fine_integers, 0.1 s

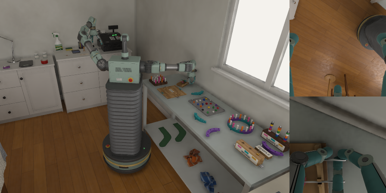R 373 -685 24, 10 -9 -99, -93 -35 -7, 9, tips 0 -19 146, 8 4 147, -8 5 147. L 498 414 399, 0 0 -100, 0 -100 0, 142, tips 0 82 147, 71 -41 147, -71 -41 147. Base. Camera -1814 -293 1044, 87 5 -49, 7 -100 2
37345,-68516,2355,25635,-17784,2147,859,0,-1913,14622,757,412,14703,-783,471,14673,49789,41383,39863,-31416,0,31,14210,0,8197,14659,7108,-4104,14653,-7109,-4104,14653,0,0,0

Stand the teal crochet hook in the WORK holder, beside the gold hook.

37338,-68518,2460,25635,-17784,2148,738,0,-1853,14628,709,393,14692,-701,426,14649,49803,41385,39855,-31421,0,43,14210,0,8201,14657,7109,-4105,14653,-7109,-4104,14653,14,5,2
